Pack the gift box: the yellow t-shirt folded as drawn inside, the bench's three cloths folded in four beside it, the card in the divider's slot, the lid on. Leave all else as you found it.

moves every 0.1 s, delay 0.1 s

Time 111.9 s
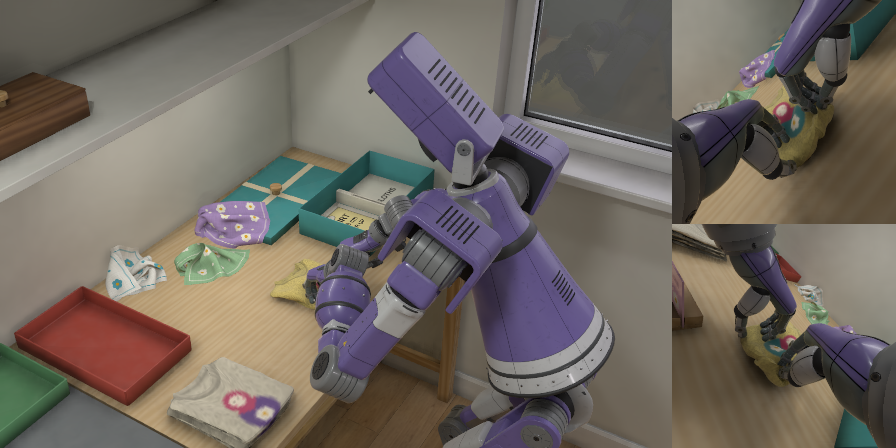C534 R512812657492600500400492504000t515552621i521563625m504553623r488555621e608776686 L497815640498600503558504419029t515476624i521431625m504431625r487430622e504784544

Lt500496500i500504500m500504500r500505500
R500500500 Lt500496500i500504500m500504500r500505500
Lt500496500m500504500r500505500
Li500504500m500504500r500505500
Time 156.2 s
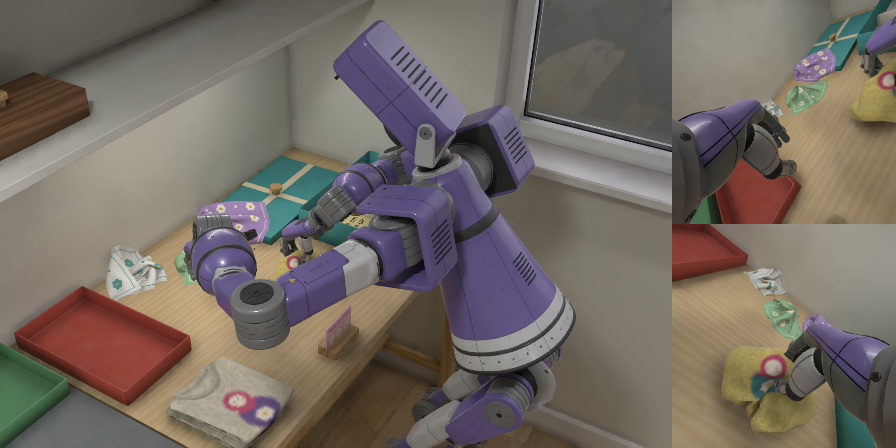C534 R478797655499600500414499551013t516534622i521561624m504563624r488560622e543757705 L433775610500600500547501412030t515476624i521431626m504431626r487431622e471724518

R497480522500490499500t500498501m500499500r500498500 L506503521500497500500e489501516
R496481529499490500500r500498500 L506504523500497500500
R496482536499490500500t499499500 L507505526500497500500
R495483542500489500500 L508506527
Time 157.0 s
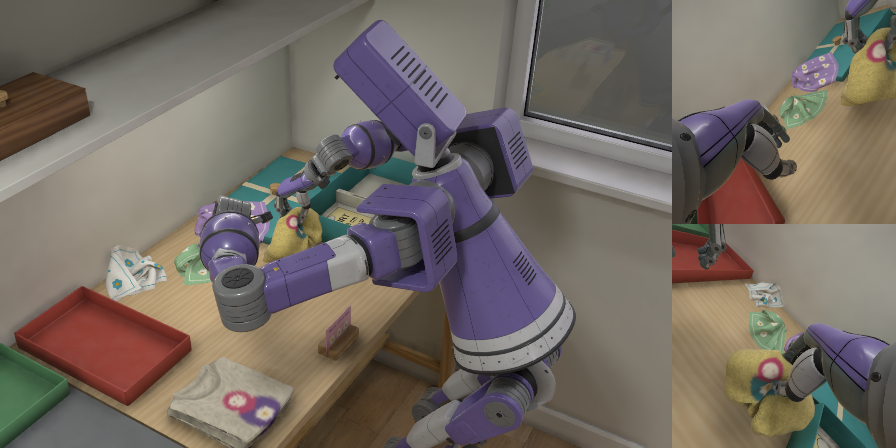C534 R475782681500600500404500527017t515529624i521561625m504562625r488557622e560742720 L438778629500600500553500415030t515476624i521431626m504431625r487431622e461728534

R497494518i500499500r500499500 L503503511500499501500
R499497508500499501500t500502500i500498500m500498500r500498500 L501501505
hold
Ri500498500r500498500
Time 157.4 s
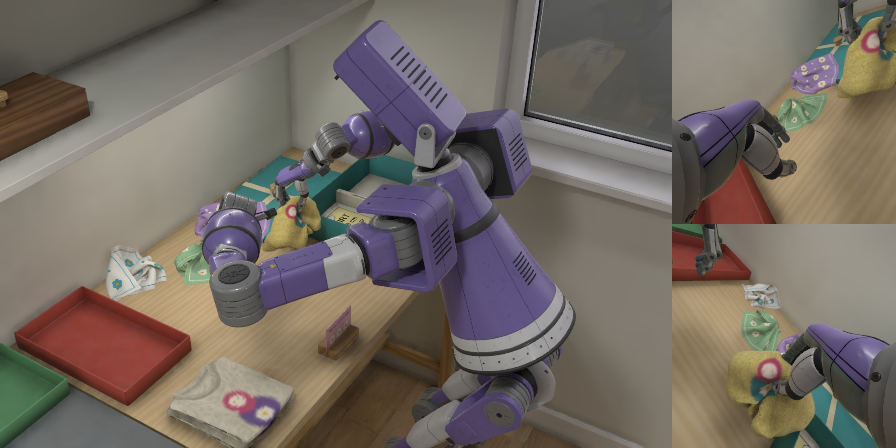C534 R474779690500600500402500521017t515529625i521561626m504561626r488556622e564738722 L440780635499600500554500416030t515476624i521431626m504431626r487431622e459729539

Rt500502500m500498500r500498500
Ri500498500
Ri500498499r500498500
R500501499t500502499i500498499m500498499
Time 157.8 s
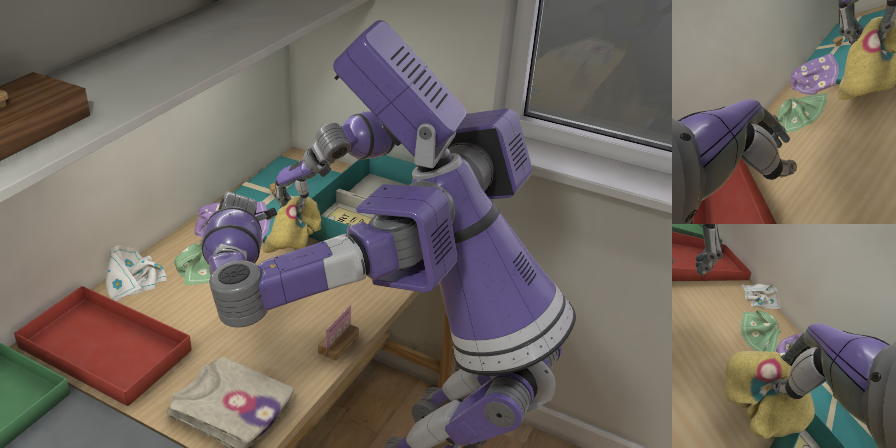C534 R474779690500600500402500521013t515531625i521559626m504559626r488554622e564739722 L439779635499600500554500416030t515476624i521431626m504431626r487431622e459729539

Rt500503499r500498499
hold
Ri500499500m500499500
hold
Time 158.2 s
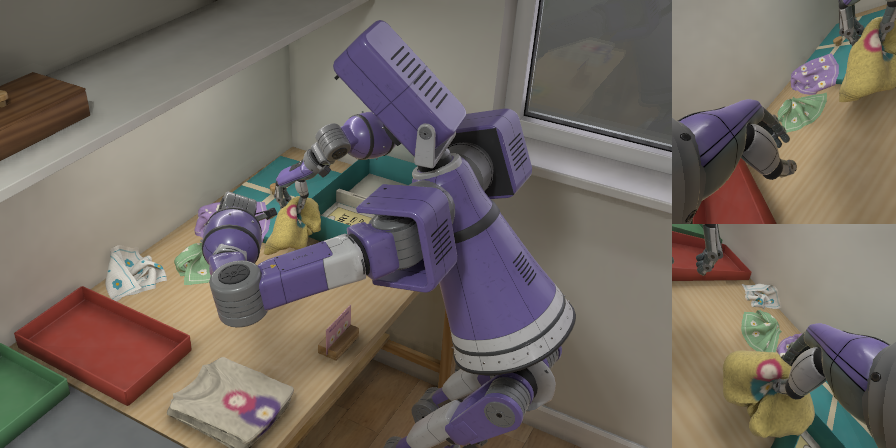C534 R474780690500600500402500521011t515531624i521558625m504558625r488552621e564739722 L439779635499600500554500416030t515476624i521431626m504431625r487431622e459729539

hold
hold
hold
hold
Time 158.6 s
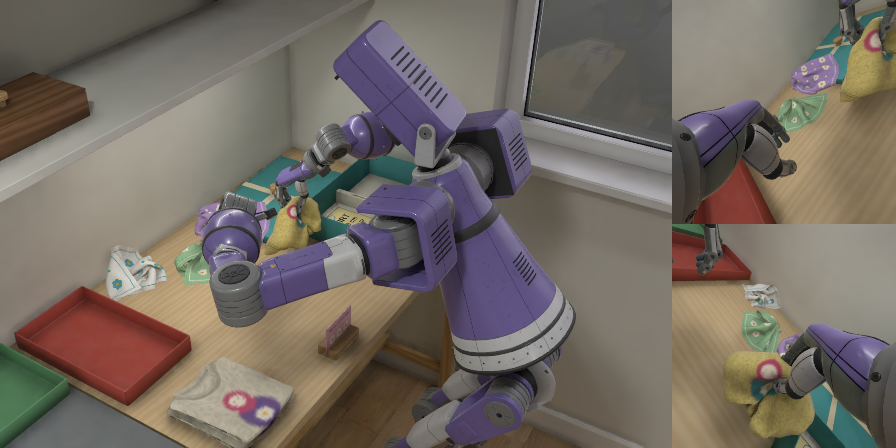C534 R474780690500600500402500521011t515531624i521558625m504558626r488552621e564739722 L439779635499600500554500416030t515476624i521431626m504431626r487431622e459729539

hold
hold
hold
hold
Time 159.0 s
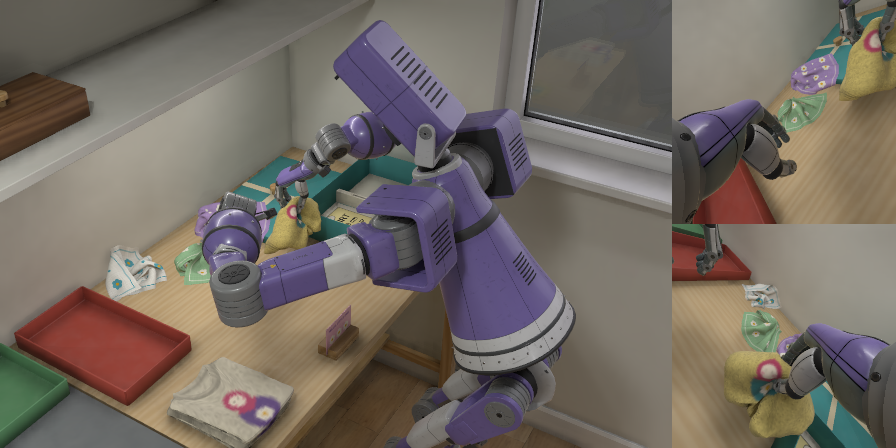C534 R474780690500600500402500521011t515531624i521558625m504558626r488552621e564739722 L439779635499600500554500416030t515476624i521431626m504431625r487431622e459729539

hold
hold
hold
hold
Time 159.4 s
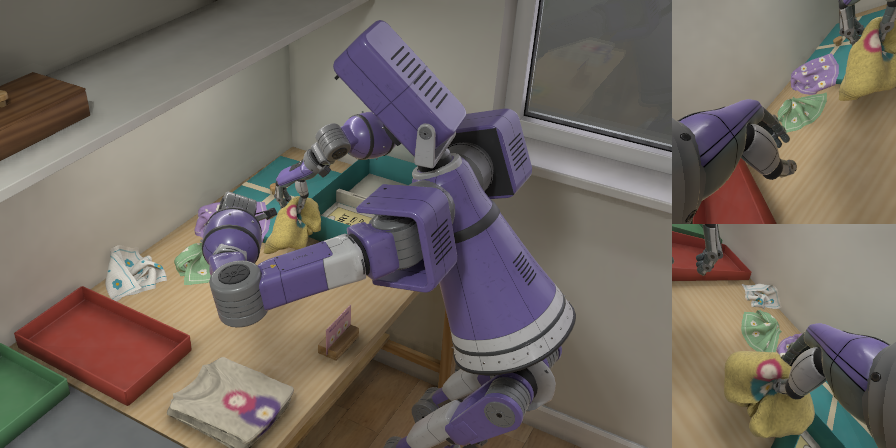C534 R474780690500600500402500521011t515531624i521558625m504558626r488552621e564739722 L439779635499600500554500416030t515476624i521431626m504431626r487431622e459729539

hold
hold
hold
hold
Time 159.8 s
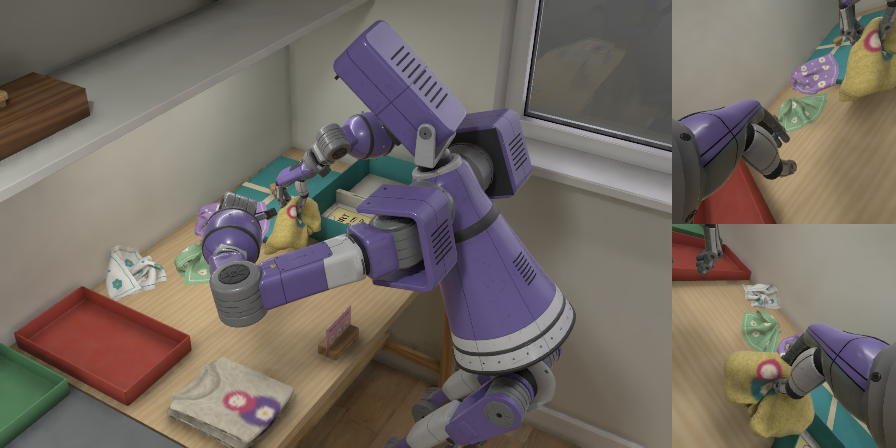C534 R474780690500600500402500521011t515531624i521558625m504558626r488552621e564739722 L439779635499600500554500416030t515476624i521431626m504431626r487431622e459729539

hold
hold
hold
hold
R492501494500502500500 L496499493
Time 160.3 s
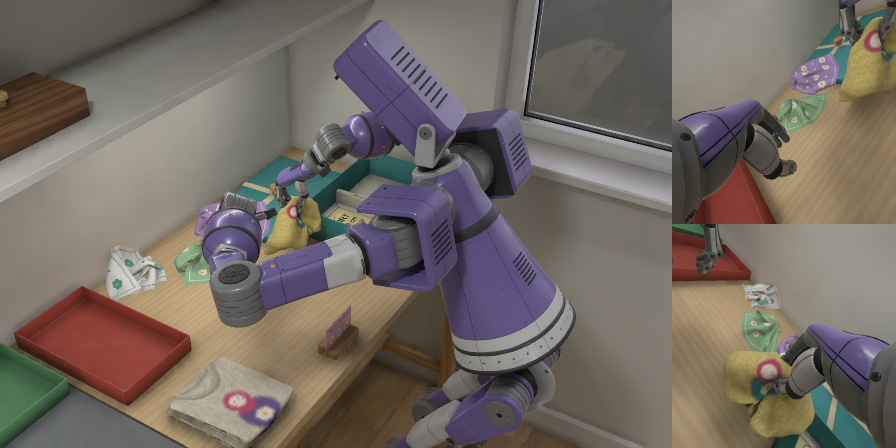C534 R474780690500600500402500521011t515531624i521558625m504558626r488552621e564739722 L439779635499600500554500416030t515476624i521431626m504431626r487431622e459729539

R483503487500504500500 L491498486
R475505479500507500500 L486497478
R472506476500509500500 L484496475
R473507475500511500500 L484496474e509491480
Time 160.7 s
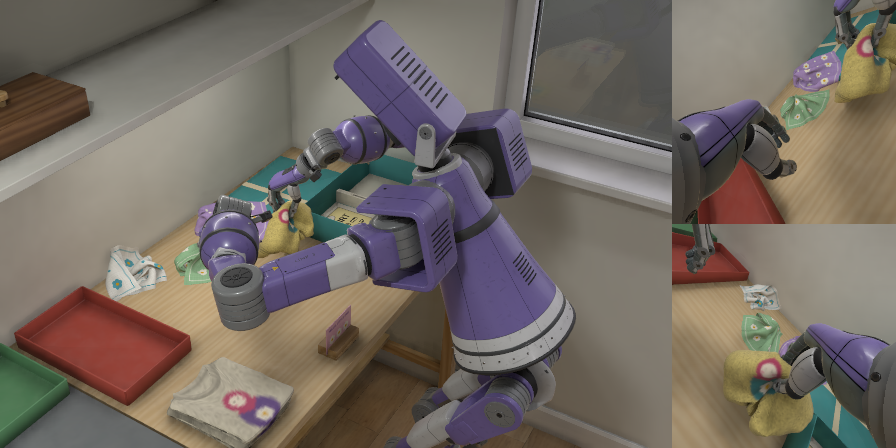C534 R468781685500600500404500527011t515531624i521558625m504558626r488552621e556741719 L436779630499600500554500416030t515476624i521431626m504431626r487431622e461728535

R476509477500511500500 L485496475
R482510482500510500500 L487497480
R489512486500510500500e481505486 L490498484
R496514489501508500500 L494499487
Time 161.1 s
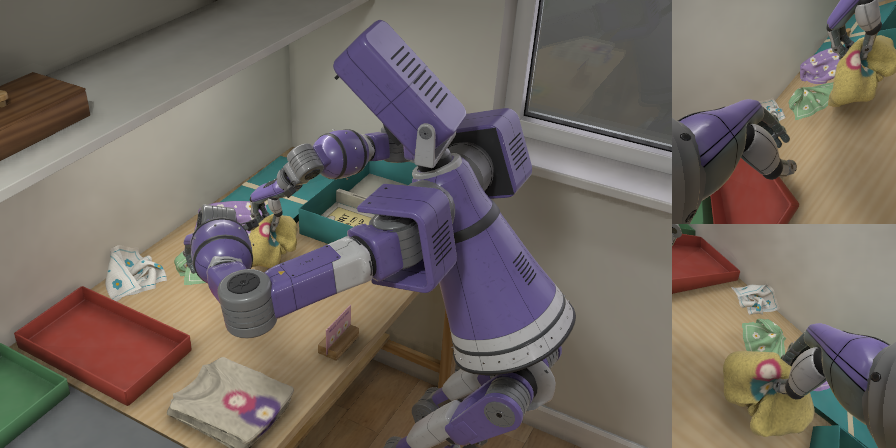C534 R458784675500600499409500541011t515531624i521558625m504558626r488552621e542745710 L430777619499600500554500416030t515476624i521431626m504431625r487431622e465725527

R501516491501505500500 L498499488
R505517491500503501500 L501500489
R508519490500503501500 L503500489
R511519489500503500500 L504500490
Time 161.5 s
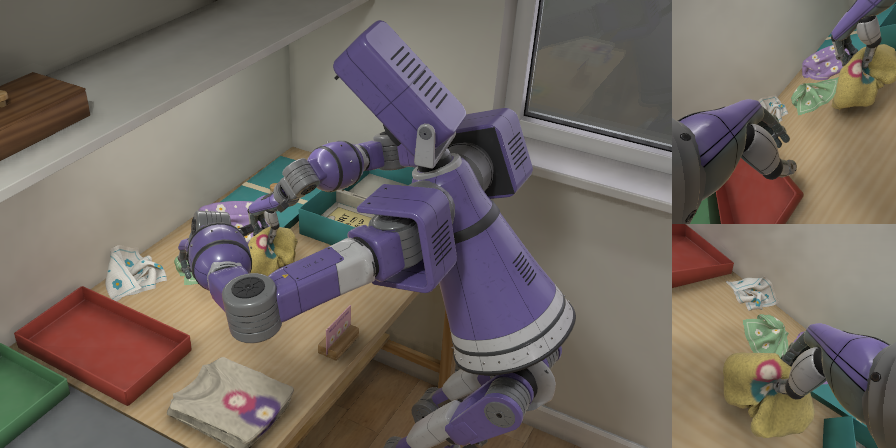C534 R458791671500600500413500549011t515531624i521558625m504558626r488552621e539748707 L429777614499600500554500416030t515476624i521431626m504431626r487431622e467725523

R512517490500503500500 L504500492
R513516491500503500500 L504501494
R513513491 L504500497
R514512491 L503500498
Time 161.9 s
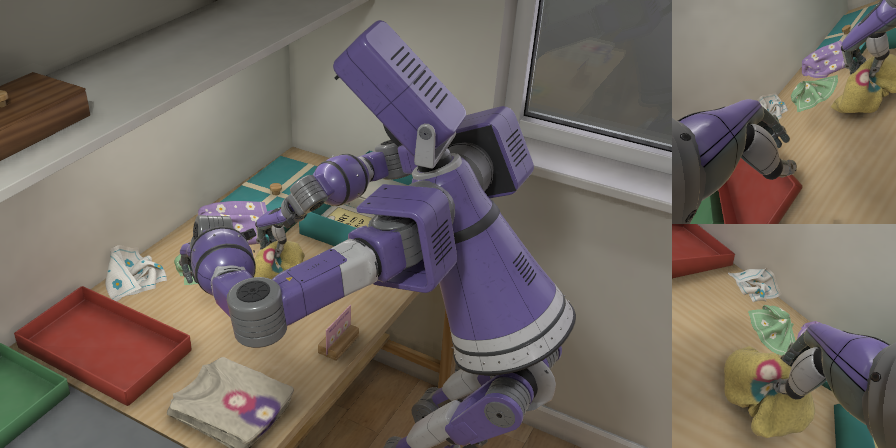C534 R463798667499600500415500552011t515532624i521558625m504558626r488552621e541753705 L430777611499600500554500416030t515476624i521431626m504431626r487431622e469724520

R515511491e505505500 L502500498
R516511491 L502500499
R517509490 L502500499
R517509489 L502501499
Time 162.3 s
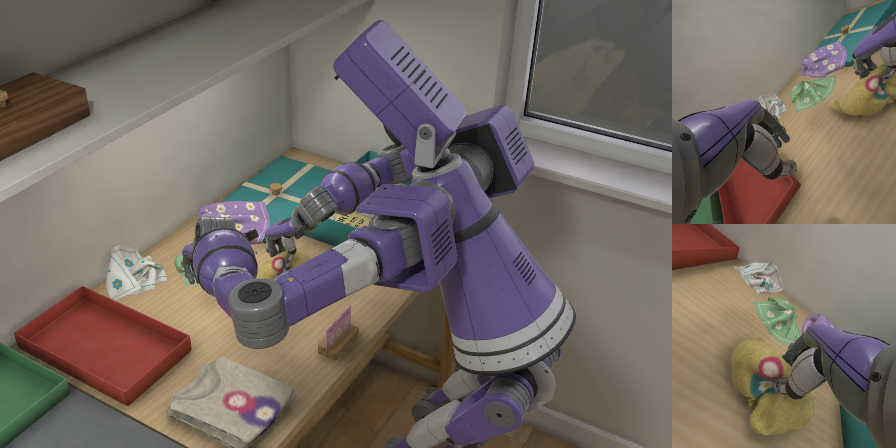C534 R469803663499600500415499553011t515532624i521558625m504558626r488552621e543756705 L432777610499600500554500416030t515476624i521431626m504431625r487431622e470724519

R517509488 L502500498
R517508489 L502500499
R518508489 L503500499
R517507490e504505499 L503500499
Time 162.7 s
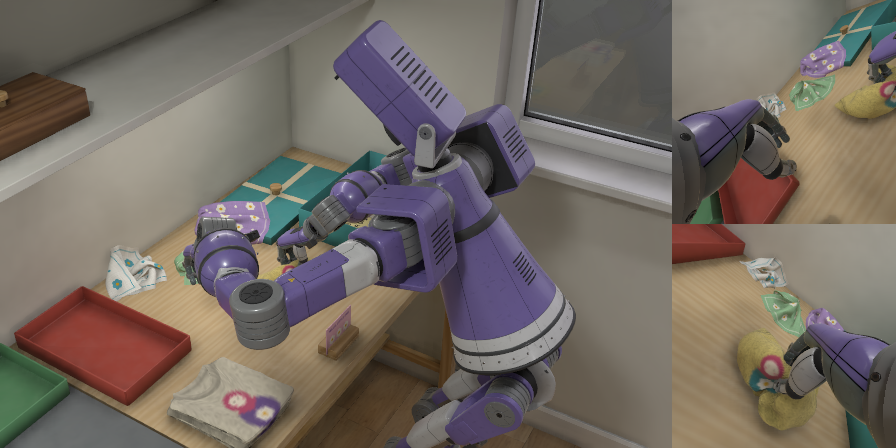C534 R476806659499600500415499553011t515532624i521558625m504558626r488552621e546760704 L432777609499600500554500416030t515476624i521431626m504431626r487431622e471724518

R517506489e503504499 L503500498
R517505489 L502500498
R518506489 L503500498
R516505490 L503500498
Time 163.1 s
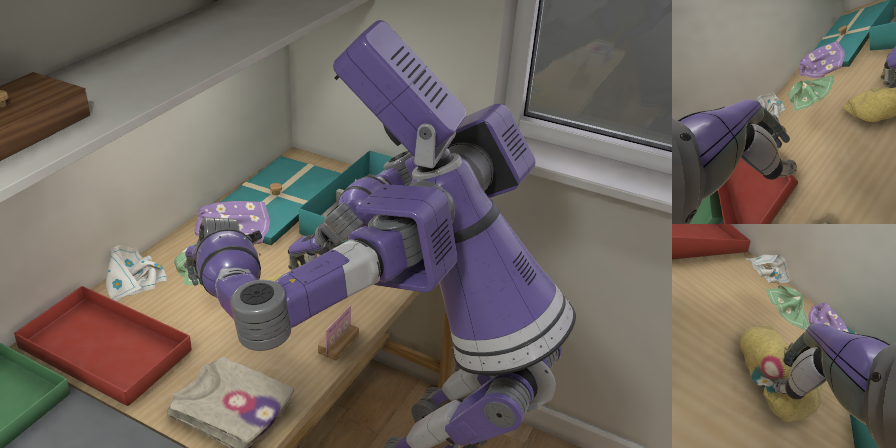C534 R483809654499600500415499553011t515532624i521558625m504558626r488552621e548762704 L434777609499600500554500416030t515476624i521431626m504431625r487431622e471724518

R515505490 L502500498
R511503493 L502500499
R508502495
R505501497
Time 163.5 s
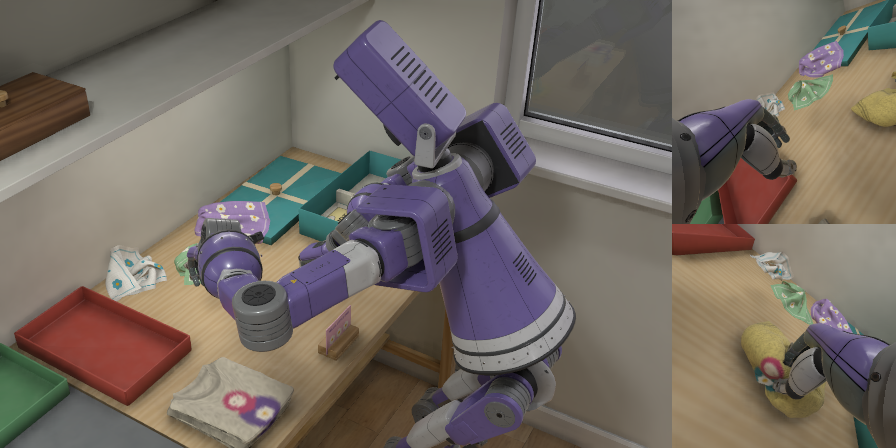C534 R489811651499600500415499553011t515532624i521558625m504558626r488552621e550765703 L434777608499600500554500416030t515476624i521431626m504431626r487431622e472724517

L500500499
hold
hold
hold
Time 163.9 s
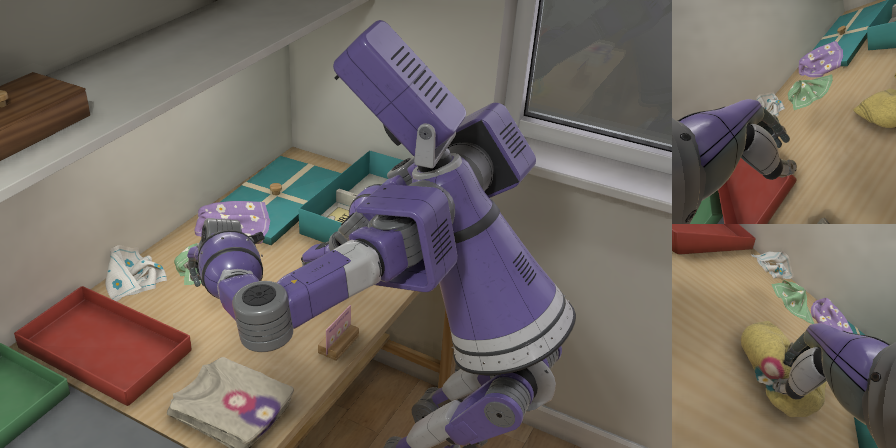C534 R491811650500600500415500553011t515532624i521558625m504558626r488552621e550766702 L435777608499600500554500416030t515476624i521431626m504431626r487431622e472723517

R499500501t500501500
R499499501t500496501i500506501m500506501r499508502
Rt500486501i500518501m500513501r499519502
R499499500t500480500i500520500m500525500r500529500
R499498500t500482499i500519499m500520499r501522499
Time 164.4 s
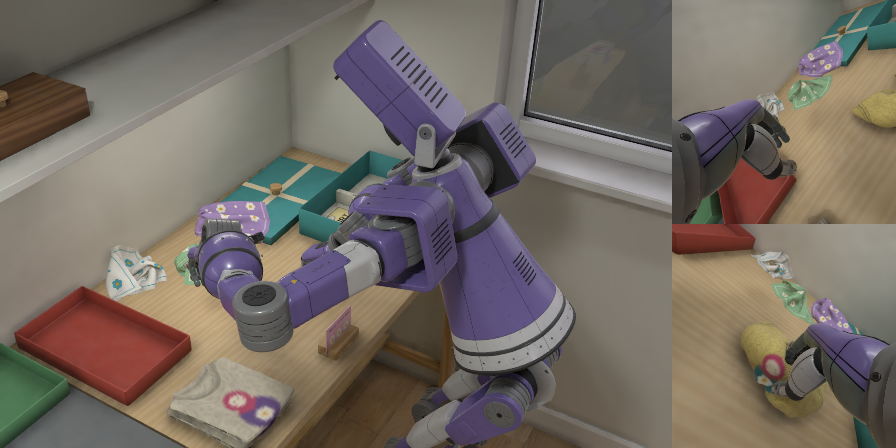C534 R491811650500600500415500553030t515523625i521569626m504567626r487564623e550765702 L435777608499600500554500416030t515476624i521431626m504431626r487431622e472723517

Rt500490499m500513499
R500498501r500507499
Ri500502500
R499498501i500501500
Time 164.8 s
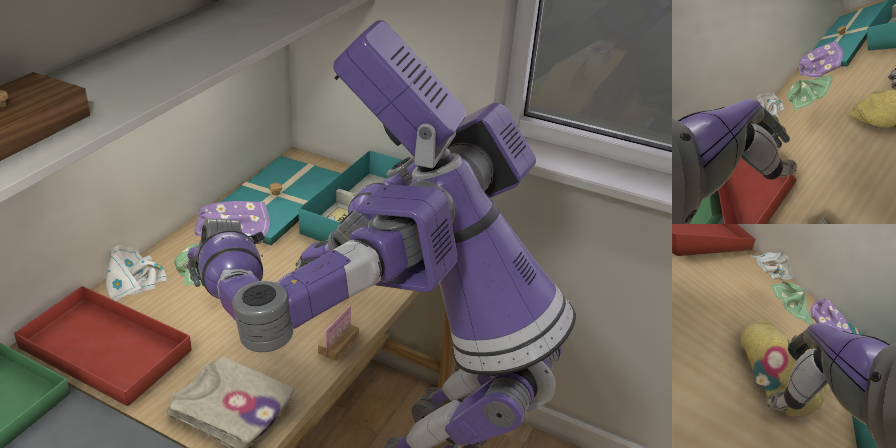C534 R490810650500600500415500553059t515510624i521583625m504584625r487584622e550765702 L435777608499600500554500416030t515476624i521431626m504431625r487431622e472723517

hold
R499498500
hold
R499499500
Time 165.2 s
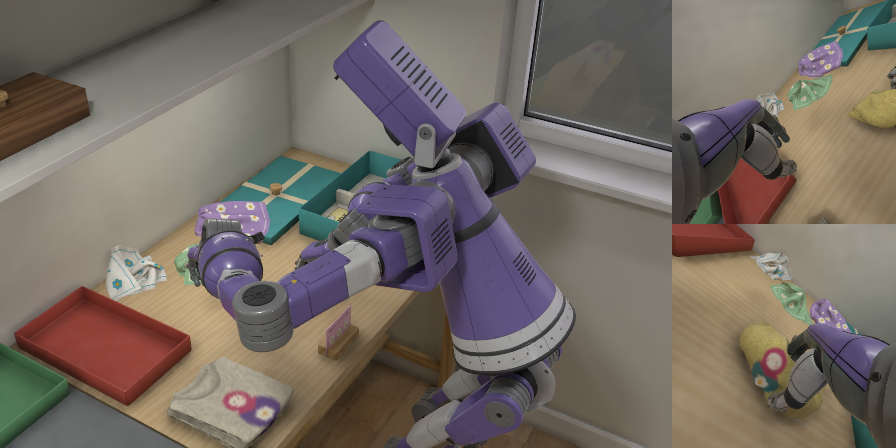C534 R490809650500600500415500553060t515509624i521584625m504584625r487585621e550765703 L435777608499600500554500416030t515476624i521431626m504431626r487431622e472723517

R499499500
R499498501
Re497496502
hold
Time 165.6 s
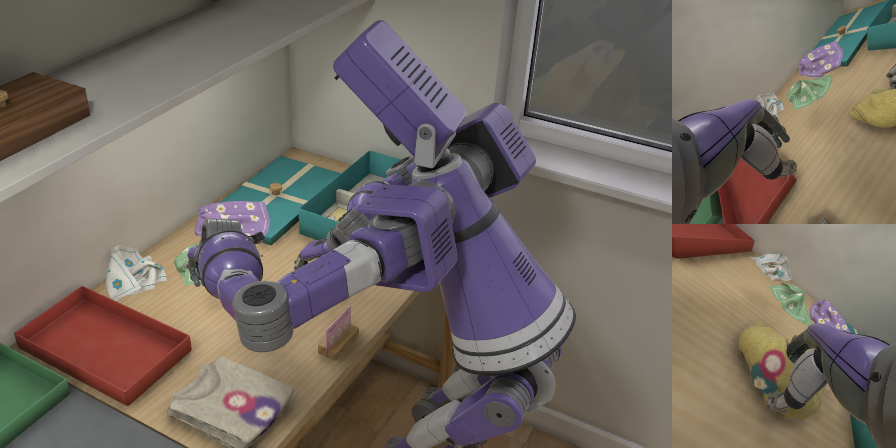C534 R490809650500600500415500553060t515509624i521584625m504584625r487585621e549765703 L435777608499600500554500416030t515476624i521431626m504431626r487431622e472723517

hold
hold
hold
R500494500 L500500501
R500488501500499500500 L499500502
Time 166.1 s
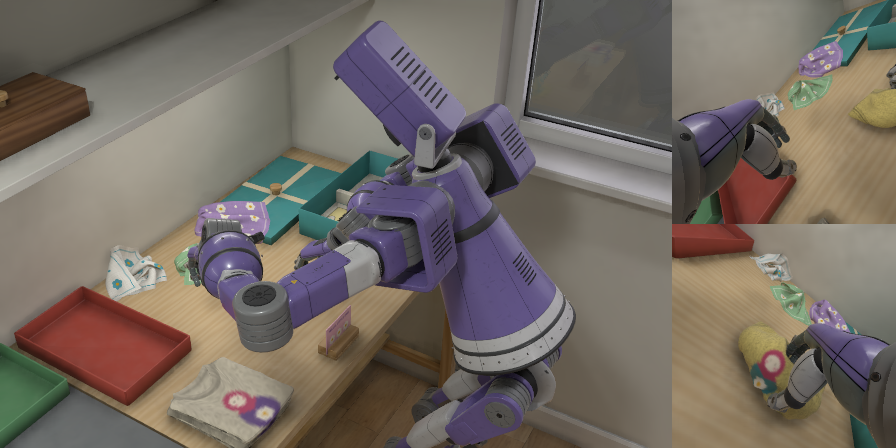C534 R490808650500600500415500553060t515509624i521584625m504584625r487585621e549764703 L435777608499600500554500416030t515476624i521431626m504431625r487431622e472724517

R499482502500498500500 L499500503
R499479503500497499500 L500500505
R498477504500496500500 L501500507
R497477506500496500500 L501500508
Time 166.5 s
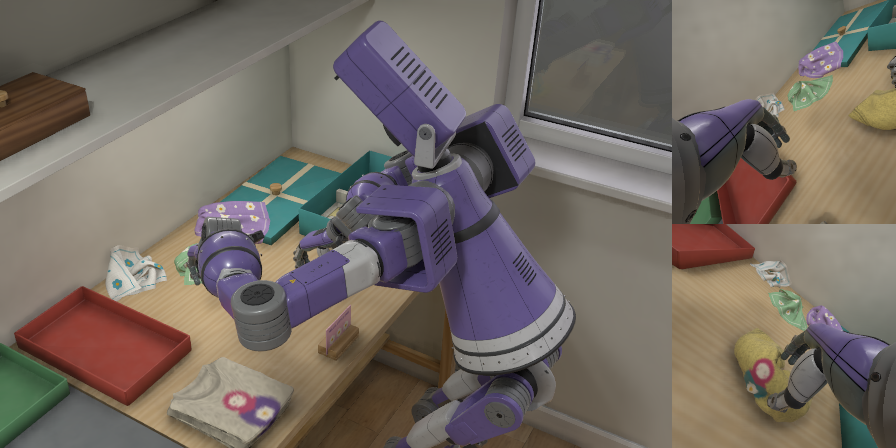C534 R489801651500600500413500550060t515509624i521584625m504584625r487585621e548761705 L435777610499600500554500416030t515476624i521431626m504431625r487431622e471724518

R496479508500497500500 L502500510
R496481510500496500500e500484510 L502500511
R496484513500494500500e506483513 L503501512
R495484518500493500500e511482516 L504501514
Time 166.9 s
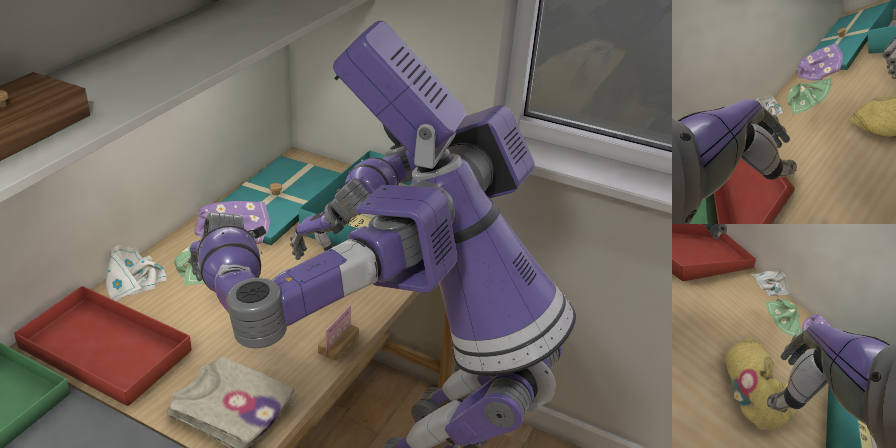C534 R488792655500600500411500545060t515509624i521584625m504584625r487585621e548756708 L435777614499600500554500416030t515476624i521431626m504431625r487431622e469725521

R493485525500492500500 L505503517
R492487532500491500500 L506505520
R491488539500491500500 L507506522
R491489544499492500500 L508507523e489502520
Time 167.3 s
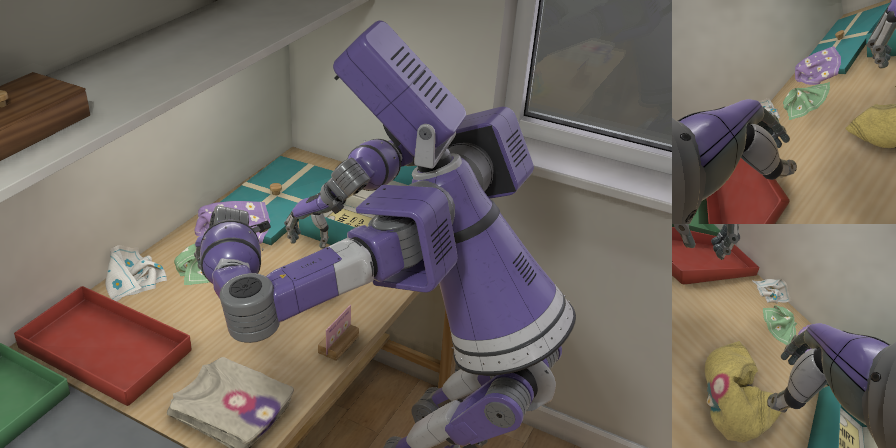C534 R485786666500600500406500533060t515509624i521584625m504584625r487585621e554748715 L437779621500600500554500416030t515476624i521431626m504431625r487431622e466726526

R491491544499493500500 L508507523e490503520
R491493542500493500500 L508505522
R492495536500495500500 L507505518
R495497527500496500500 L505504514
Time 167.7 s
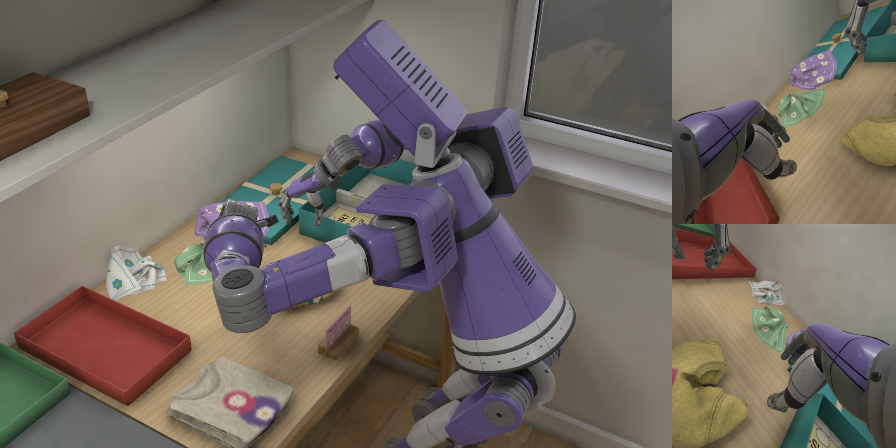C534 R481783684500600500403500523060t515509624i521584625m504584625r487585621e566741722 L441781631500600500554500416030t515476624i521431626m504431626r487431622e461728534

R497498514
R499499505 L501501502
R500500500
hold
R501501498t500503500i500497500m500497500r500497500 L502501502
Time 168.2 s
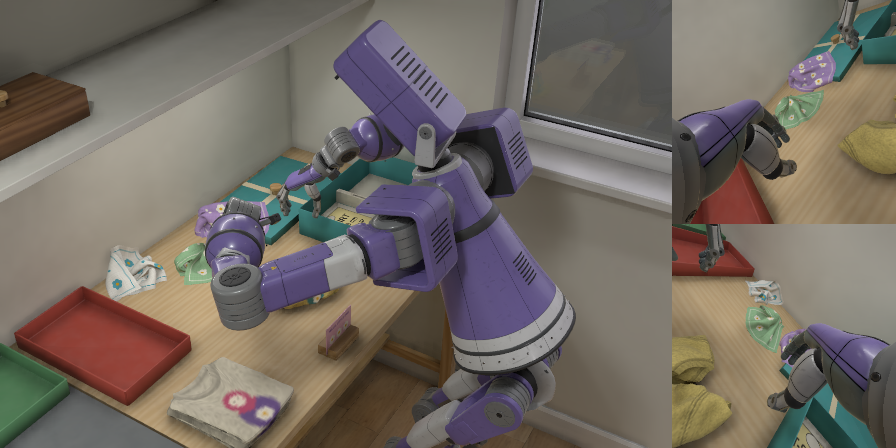C534 R480782689500600500402500521060t515509624i521584625m504584625r487585621e569739723 L442782633499600500554500416030t515476624i521431626m504431626r487431622e460730537

R505504490500499501500t500509500i500492500m500491500r500491500 L510507507500499500500
R509508482500498501500t500512500i500488500m500488500r500488500 L519513513501498500500
R512510478500497501500t500511500i500488500m500489500r500488500 L524517515501497500500
R511510479t500503500i500498500m500499500r500494500 L523516515501497500500
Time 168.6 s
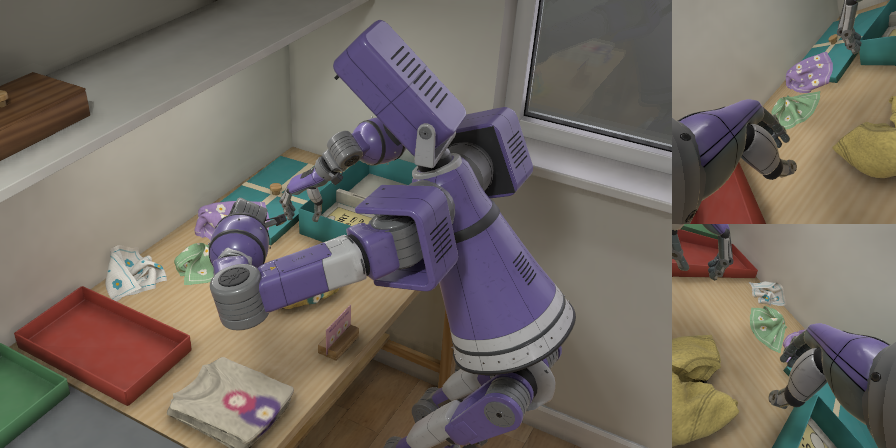C534 R481783686499600500402499520049t515515624i521579625m504578626r487579621e569741723 L444784635500600500555500417030t515476624i521431626m504431626r487431622e460732540

R510512480500498500500t501513497i500493498m500496498r500496500 L521517515500496500500
R509513481500497500500t500502500i500498500m500498500e499506498 L519517513500497501500e497511518
R509515483500497500500t500504499i500496499m500497499 L518518512500497501500
R508514485500497501500t501511497i500492498m500495499 L516518511501497500500
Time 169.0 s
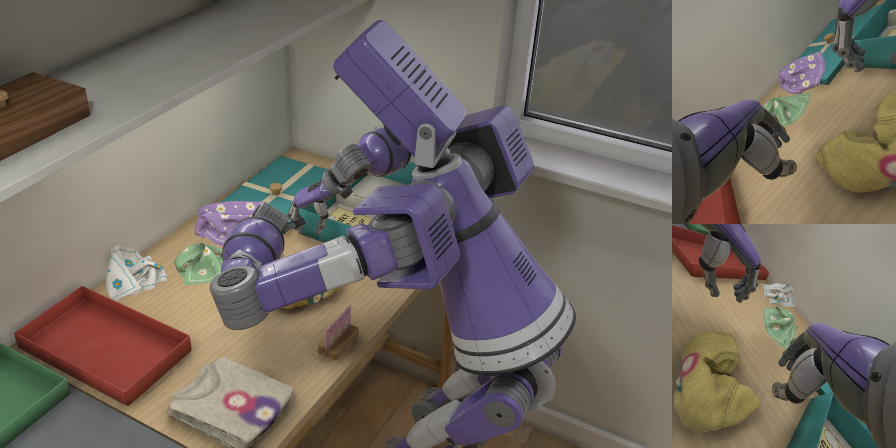C534 R486789677499600500401499516026t515528623i521568625m504570625r487570621e569744722 L455792642499600501559501420030t515476624i521431626m504431626r487431622e458737547

R507515486500497501500t500501500i500499500m500499500 L514519510501497500500
R506516487500497501500t500505499i500498500m500499500 L511518508501497501500
R505517489t499491502i500506502m500502501 L509518507
R505518490500499500500i500504501 L508519506500498500500
